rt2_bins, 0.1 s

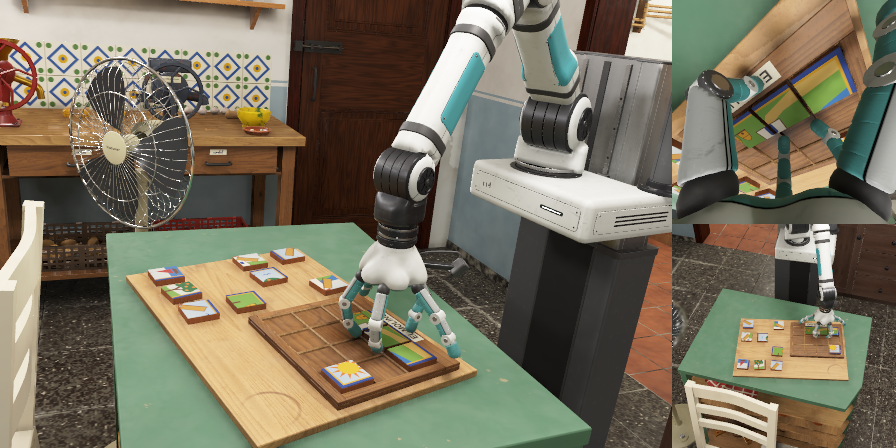R 551 204 41, 0 0 -100, 99 12 0, 77, tips 0 -50 146, 112 -36 129, 26 36 145, -26 36 146, -112 -36 129. Base. Camera 1036 915 500, -45 -83 -32, -89 45 8

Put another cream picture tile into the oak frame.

0 128 128 128 128 128 128 146 128 128 128 128 128 128 128 128 128 128 128 128 128 128 128 128 128 128
